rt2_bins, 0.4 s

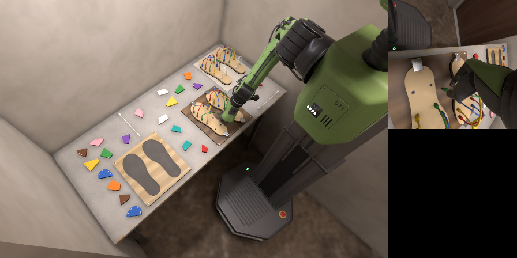R 83 -376 51, -4 -58 -82, 69 58 -44, 3, tips 15 34 124, 16 60 125, 6 43 73, -10 40 66. Base. Camera 586 109 1105, -27 -41 -87, -85 53 1

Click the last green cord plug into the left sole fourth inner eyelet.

0 132 122 121 128 125 130 244 128 128 128 128 126 128 128 128 128 128 128 128 128 128 128
